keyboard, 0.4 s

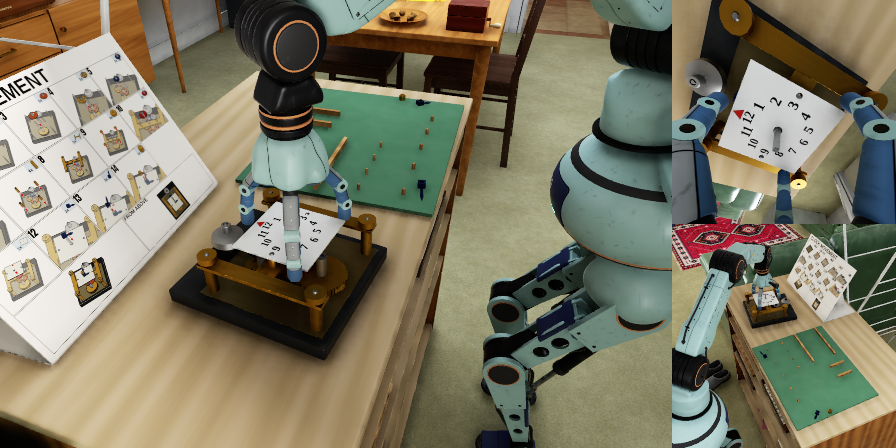R -57 402 508, 0 100 1, 89 0 -45, 135, tips 0 -76 147, 65 38 147, -66 38 146. Base. Camera 500, -1 61 79, 100 1 0

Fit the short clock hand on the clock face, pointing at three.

> r23
